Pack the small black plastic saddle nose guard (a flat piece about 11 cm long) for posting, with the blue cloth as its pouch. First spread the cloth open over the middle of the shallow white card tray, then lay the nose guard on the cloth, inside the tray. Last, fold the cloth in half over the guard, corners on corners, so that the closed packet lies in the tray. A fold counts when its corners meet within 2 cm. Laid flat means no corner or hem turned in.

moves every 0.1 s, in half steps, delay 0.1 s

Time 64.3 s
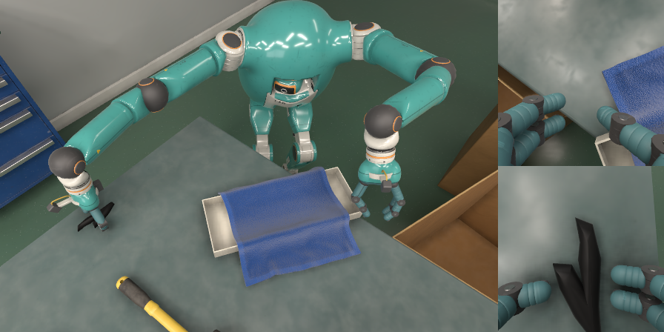C553 R389691349488599494430496572049t500467630i512532631m488532631e428640420 L575665339513589455404522516029t500524645i512478646m488478646e621623418

R500500500
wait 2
R500502500
R500504500
R500504500
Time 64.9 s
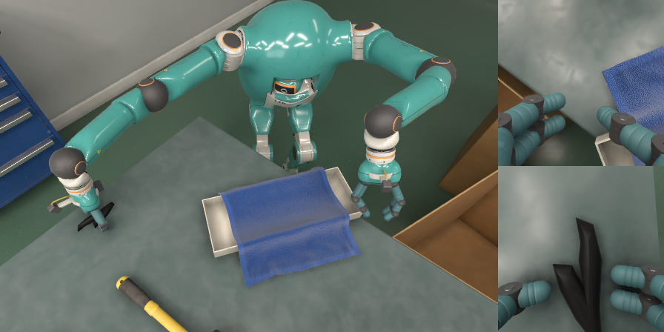C553 R389691349488599494430496571049t500467630i512532631m488532631e428640420 L575665339513589455404522516029t500524645i512478646m488478646e621623418

R500504500
hold
R500504500
hold
R499504498
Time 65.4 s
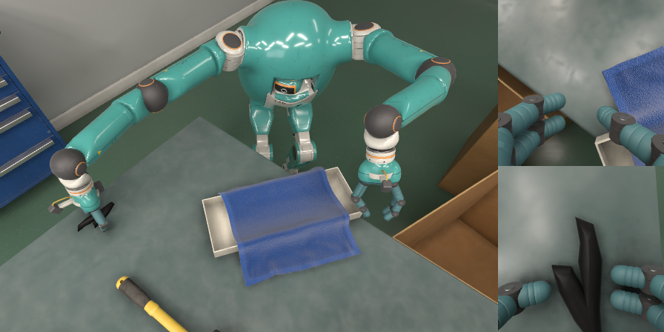C553 R389692349488599494430496571049t500467630i512532631m488532630e428641420 L575665339513589455404522516029t500524645i512478646m488478646e621623418

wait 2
Rm500500501
hold
Rt500503500i500496500m500495501
Rt500504500i500495500
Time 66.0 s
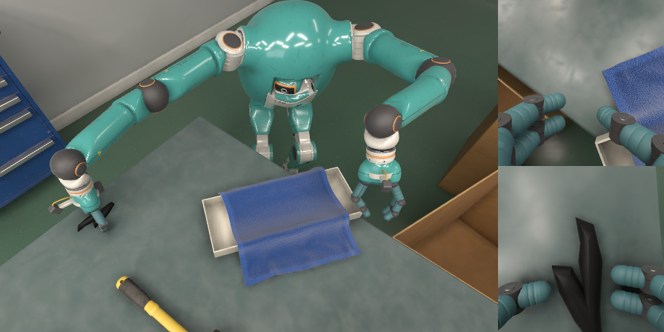C553 R389692349488599494430496572049t500467629i512532631m488532630e428641420 L575665339513589455404522516029t500524645i512478646m488478646e621623418

Rt500504500m500495500
Rt500506500i500495500m500495500
Rt500506500i500495500m500495500
R500504500i500495500
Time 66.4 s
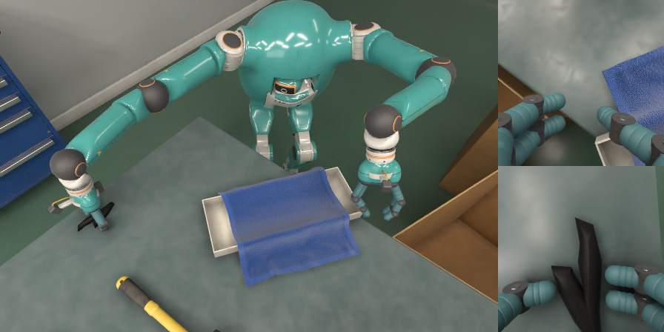C553 R389692349488599494430496572038t500472630i512527631m488527630e428641420 L575665339513589455404522516029t500524645i512478646m488478646e621623418

Ri500495500m500495501
Rt500498499i500499499m500500501
Rt500501499i500498499m500499500
Rt500502498m500499499
R501504497t500504499i500497499m500498500
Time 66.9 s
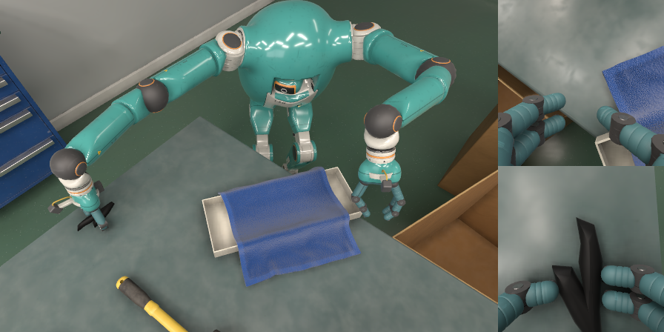C553 R389692349488599494430496572035t500473629i512524631m488525630e428641420 L575665339513589455404522516029t500524645i512478646m488478646e621623418

Rm500498500
hold
hold
R503504503501500497500
R508504510502500495500
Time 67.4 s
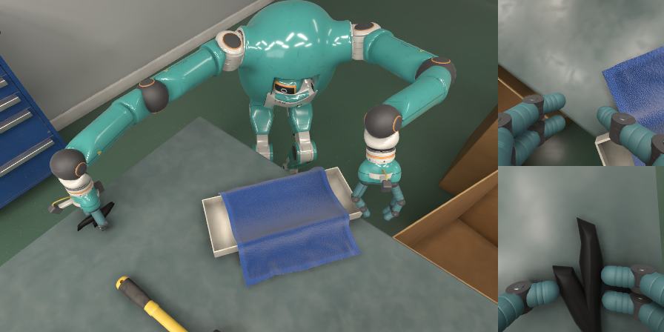C553 R389692349488599494430496572034t500474629i512524630m488525630e428641420 L575665339513589455404522516029t500524645i512478646m488478646e621623418

R513502516501500493500
R515502522503502492500
R516502524505502491500
R516502524505500491500
